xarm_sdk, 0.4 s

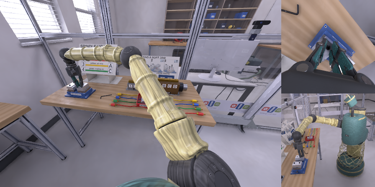R 956 -144 114, 0 0 -100, 45 89 0, 18. Base. Head -42 34. Camera 116 -60 480, 62 -55 -56, -67 -74 0
arm.set_servo_cartesian([956.0, -143.7, 113.7, -179.8, 0.1, 153.2])
arm.set_gripper_position(138)
base.move(0.0, 0.0, 0.0)
head.move(-42.0, 34.0)

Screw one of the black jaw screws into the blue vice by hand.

arm.set_servo_cartesian([956.7, -143.4, 113.5, -179.9, -0.2, 200.7])
base.move(0.1, 0.0, 0.0)
